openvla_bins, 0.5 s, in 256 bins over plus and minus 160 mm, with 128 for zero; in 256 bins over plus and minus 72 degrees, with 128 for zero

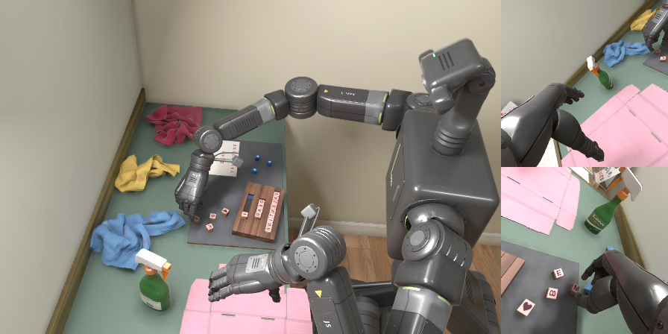R -158 132 1218, -7 71 70, -38 63 -68, 15, tips 15 26 125, 15 68 126, 6 43 74, -10 41 66, -21 39 60. L -7 240 812, -8 71 70, 97 21 -10, 96, tips 15 12 123, 21 -106 124, 4 -106 125, -13 -107 122, -28 -104 102. Base. Camera 1014, 8 -71 -70

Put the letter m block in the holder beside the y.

127 134 134 128 128 128 40 128 128 128 128 128 128 128 128 128 128 128 128 128 128 128 128 128 128 128 128 128 255 128 128 128 128 128 128 128 128 128 128 128 128 128 128 128 128 128 128
